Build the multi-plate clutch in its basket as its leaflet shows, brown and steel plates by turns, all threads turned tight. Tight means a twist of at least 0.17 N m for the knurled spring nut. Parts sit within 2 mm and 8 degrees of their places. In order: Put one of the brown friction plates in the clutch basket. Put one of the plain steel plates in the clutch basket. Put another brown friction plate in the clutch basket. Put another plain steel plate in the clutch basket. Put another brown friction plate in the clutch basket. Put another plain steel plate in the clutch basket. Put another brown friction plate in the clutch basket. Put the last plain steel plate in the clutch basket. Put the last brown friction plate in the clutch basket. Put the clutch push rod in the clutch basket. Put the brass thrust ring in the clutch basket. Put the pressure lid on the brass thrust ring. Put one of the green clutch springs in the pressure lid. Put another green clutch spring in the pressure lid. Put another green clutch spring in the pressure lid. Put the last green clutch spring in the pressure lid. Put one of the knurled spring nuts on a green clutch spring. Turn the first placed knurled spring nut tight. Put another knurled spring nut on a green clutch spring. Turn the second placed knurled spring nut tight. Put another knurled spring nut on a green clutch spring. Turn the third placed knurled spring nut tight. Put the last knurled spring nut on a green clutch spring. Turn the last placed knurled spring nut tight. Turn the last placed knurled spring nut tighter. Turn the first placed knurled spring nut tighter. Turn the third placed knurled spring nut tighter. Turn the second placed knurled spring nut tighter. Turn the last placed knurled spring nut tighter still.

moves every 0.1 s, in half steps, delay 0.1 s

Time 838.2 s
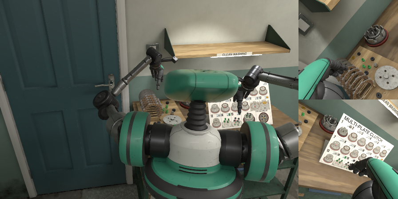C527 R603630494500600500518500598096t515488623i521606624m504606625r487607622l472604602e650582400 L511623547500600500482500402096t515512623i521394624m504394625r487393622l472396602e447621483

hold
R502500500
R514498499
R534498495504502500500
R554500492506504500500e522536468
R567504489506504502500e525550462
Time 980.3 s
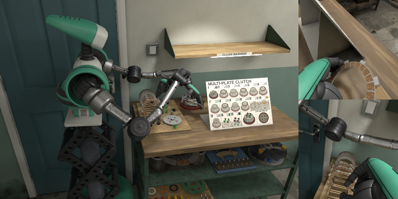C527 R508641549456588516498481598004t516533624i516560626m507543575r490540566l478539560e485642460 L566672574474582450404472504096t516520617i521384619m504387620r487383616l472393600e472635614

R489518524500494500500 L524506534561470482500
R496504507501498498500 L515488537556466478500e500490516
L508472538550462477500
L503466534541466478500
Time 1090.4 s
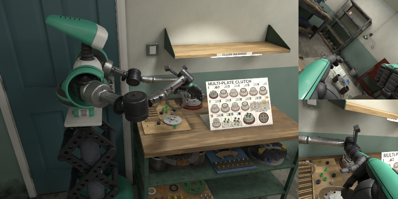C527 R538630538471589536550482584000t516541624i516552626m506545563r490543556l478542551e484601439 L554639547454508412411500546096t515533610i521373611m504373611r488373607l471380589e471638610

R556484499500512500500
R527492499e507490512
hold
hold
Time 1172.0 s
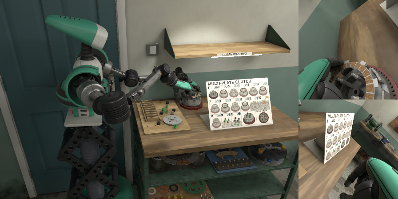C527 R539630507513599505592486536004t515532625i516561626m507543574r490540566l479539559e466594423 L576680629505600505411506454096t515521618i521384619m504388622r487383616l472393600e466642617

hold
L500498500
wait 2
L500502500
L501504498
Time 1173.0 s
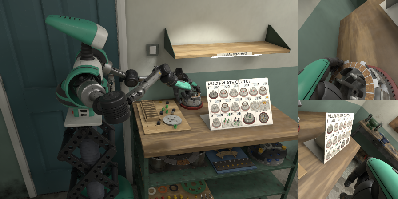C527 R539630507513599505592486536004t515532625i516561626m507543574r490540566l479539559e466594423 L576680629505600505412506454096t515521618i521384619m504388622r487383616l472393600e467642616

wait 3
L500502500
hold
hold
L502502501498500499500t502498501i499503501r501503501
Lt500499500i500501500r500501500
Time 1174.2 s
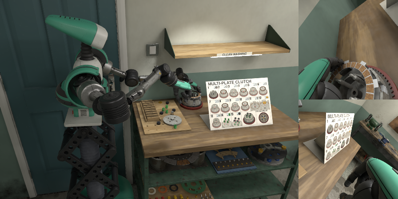C527 R539630507513599505592486536004t515532625i516561626m507543574r490540566l479539559e466594423 L576681629504600504412506454096t514523617i521382618m504387621r486381614l472392599e467642616

Lt500506496i500494496m500493495r500495496l500493495
L500502500t498508494i500493494m500490493r501493494l499490492
L500500500t500506495m500492495r501495496l499492493
Lt501502498m500495497l499495495
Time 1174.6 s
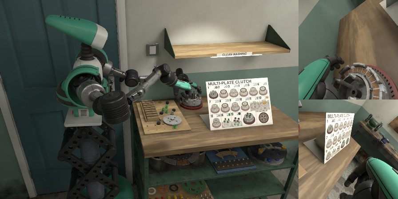C527 R539630507513599505592486536004t515532625i516561626m507543574r490540566l479539559e466594423 L576682629504600504412506453096t514531611i522376612m504378614r487375609l471383592e467642616

L500498500498500499500l500497497
Lt501499501l500498498
hold
hold
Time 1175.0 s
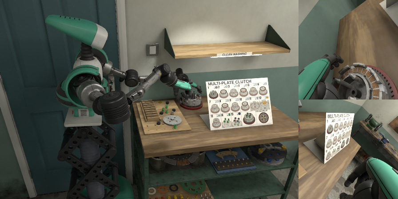C527 R539630507513599505592486536004t515532625i516561626m507543574r490540566l479539559e466594423 L576681628504600503412505453096t515531611i522375611m504375613r487374609l471379588e467642616

hold
L500480500
L498458499
L497436497
L493430494502500501500
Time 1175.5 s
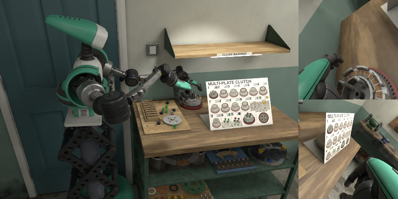C527 R539630507513599505592486536004t515532625i516561626m507543574r490540566l479539559e466594423 L576677628505600503412506453096t515531611i522375611m504375613r487374609l471379588e467641616

L488438490i500500501
L485456487
L488478490
hold
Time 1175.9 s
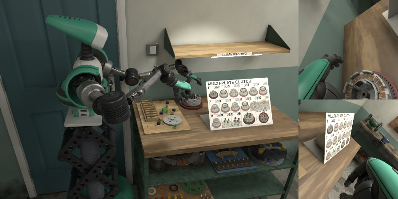C527 R539630507513599505592486536004t515532625i516561626m507543574r490540566l479539559e466594423 L574665626505600504412506454096t515531611i522375612m504375613r487374609l471379588e467640618

hold
hold
L500498500
Lt500499502i499503502m500507502r500502501
Lt500493506i496509507m500537504r500520507l500506506
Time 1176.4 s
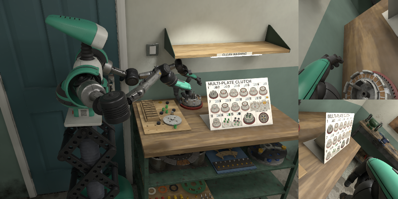C527 R539630507513599505592486536004t515532625i516561626m507543574r490540566l479539559e466594423 L573664626504600504412506453096t515531611i521375612m504375613r487374609l471379588e467640618

Lt501487509i495515510m501568486r500565498l503537518
Lt499484509i495516509m502566466r502577472l507572503
Lt501488506m502539462r503556455l507571469
Lt500493503r502521462l505540458
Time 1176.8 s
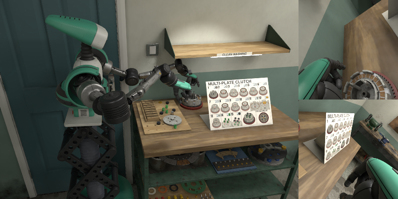C527 R539630507513599505592486536004t515532625i516561626m507543574r490540566l479539559e466594423 L573664626504600504412506453082t515517621i516391622m505449591r488450595l476439601e467640618

Lr501504482l501509471
Lm500501496l500499490
L499500502r500500498l500500495
L498500506500498500500l501500498 B500500498
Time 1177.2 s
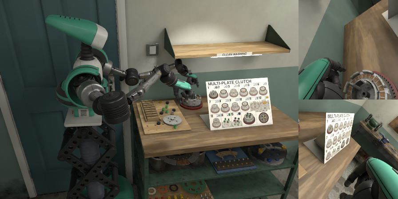C527 R539630507513599505592486536004t515532625i516561626m507543574r490540566l479539559e466594423 L573664626504600504412506453073t515512623i515394624m506456575r490460567l478461562e467640618

L497500510r500500499l501500498 B499499497
L496500515500498500500 B498498495
L494498523500498500500 B497497493
L492496529500496500500 B497497490
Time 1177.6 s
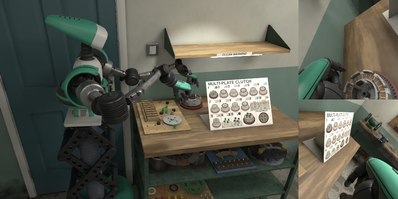C527 R538630505513599505593486535004t515532625i516561626m507543574r490540566l479539559e465594422 L573664626504600504412506453072t515512623i515394624m506456575r490460566l479461560e467640618

L491498535500494500500 B496496489
L490500541500494500500e490498524 B496495487
L489500547500494500500 B495494485
L486498550500494500500 B495494483
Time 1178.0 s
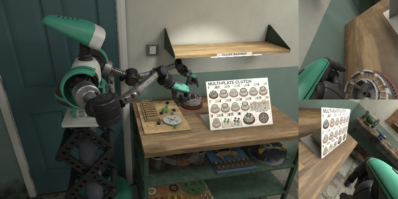C527 R536630498513599505594486531004t515532625i516561626m507543574r490540566l479539559e460594419 L573664627504600504412506453072t515512623i515394624m506456575r490460566l479461560e467640617

L483500556500492500500 B494494482
L483500562500492500500 B493493481
L483500566500492500500 B493493479
L482498568500492500500 B492492478
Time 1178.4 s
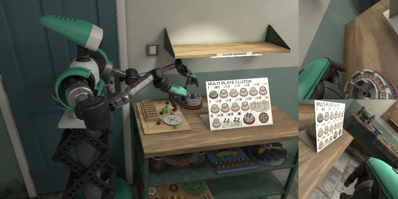C527 R531630489513599504596486526004t515532625i516561626m507543574r490540566l479539559e452594413 L573664627504600504412505453072t515512623i515394624m506456575r490460566l479461560e467640616

L482498570500490500500 B492492477
L481500574502490500500 B492492477
L480498574502490500500 B492492476
L479500576500490500500 B492491475
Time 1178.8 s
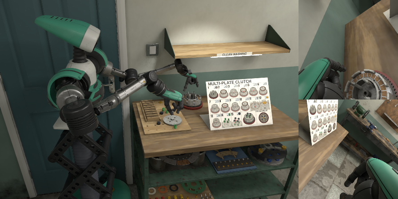C527 R525630477514599503597486520004t515532625i516561626m507543574r490540566l479539559e441594407 L573664627504600504412506453072t515512623i515394624m506456575r490460566l479461560e467640614

L478500578500490500500 B492491475
L480498577500490500500 B492491475
L481498577500490500500 B491491475
L479500577500490500500 B491491475
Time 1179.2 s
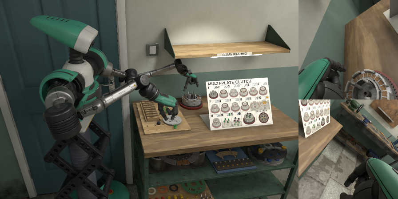C527 R517630464514599502598486513004t515532625i516561626m507543574r490540566l479539559e428594401 L573664627504600504412506453072t515512623i515394624m506456575r490460566l479461560e467639612

L478500574500490500500 B492492476
L480500570500490500500 B492492477
L483498570502490500500 B492492478
L484500567502490500500 B493492479
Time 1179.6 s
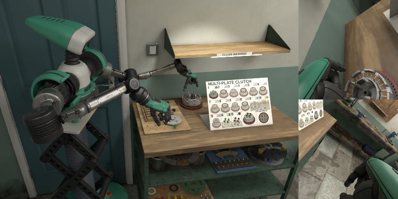C527 R509630453514599501599486506004t515532625i516561626m507543574r490540566l479539559e416594396 L573664627504600504412505453072t515512623i515394624m506456575r490460566l479461560e467638609

L485498563500492500500 B494493480
L485500557500492500500 B494494481
L488500553500492500500 B494494483
L486502549500494500500 B494494484
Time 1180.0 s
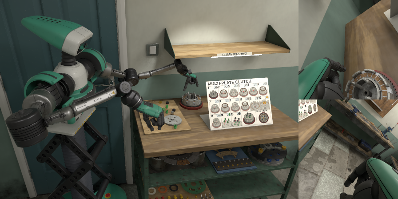C527 R502630444514599500599486500004t515532625i516561626m507543574r490540566l479539559e405594393 L573664627504600504412506452072t515512623i515394624m506456575r490460566l479461560e467637607

L488498543500496500500 B495495486
L490498535500496500500 B496496488
L494498531500494500500 B497496490
L495502525 B497497492
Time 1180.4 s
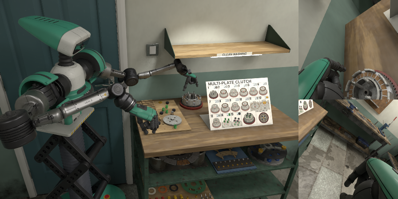C527 R496630439514599500599486496004t515532625i516561626m507543574r490540566l479539559e397594391 L572664627504600504412506453072t515512623i515394624m506456575r490460566l479461560e466636605

L496500517 B498498494
L496500511 B499499496
L501500504
L505500495
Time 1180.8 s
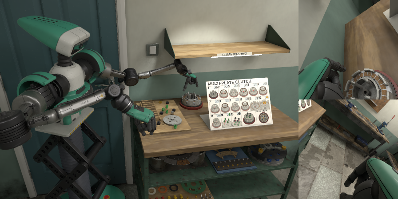C527 R494630436514599499599486494004t515532625i516561626m507543574r490540566l479539559e394594390 L573664627504600504412505453072t515512623i515394624m506456575r490460566l479461560e466636604

L503500495 B500500499
L497500505 B500500497
L492498513500498500500 B500500494
L489498518 B500500493
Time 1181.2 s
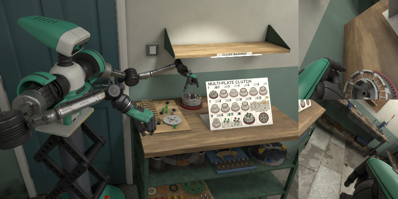C527 R494630436514599499599486494004t515532625i516561626m507543574r490540566l479539559e393594390 L573664626504600504412505453072t515512623i515394624m506456575r490460566l479461560e467636604

L485498523500496500500 B500499491
L482500527500496500500 B501499490
L481500530500494500500 B501500489
L479500532500494500500 B501500488
